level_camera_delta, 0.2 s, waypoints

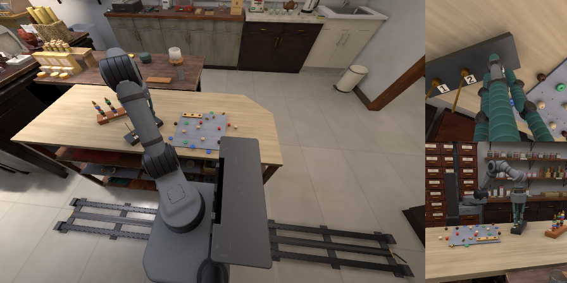R -365 584 604, -1 100 1, 27 -1 96, 28. Camera 661, 0 81 59, 100 0 0

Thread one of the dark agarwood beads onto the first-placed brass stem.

R501453499500500500500
